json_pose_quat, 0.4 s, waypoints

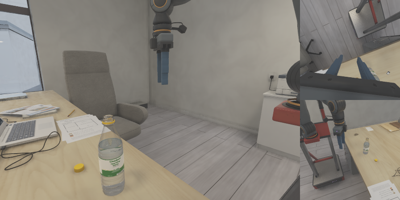R 472 290 275, 0 -1 -100, -86 51 -1, 58. Camera 34 721 337, 75 -62 -22, -64 -77 -1
{"arm": {"position": [0.472, 0.290, 0.275], "rotation": [0.002, 0.493, -0.870, 0.005], "gripper": 0.058}}

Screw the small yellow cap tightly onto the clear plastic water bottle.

{"arm": {"position": [0.492, 0.402, 0.232], "rotation": [-0.004, 0.707, -0.707, 0.000]}}
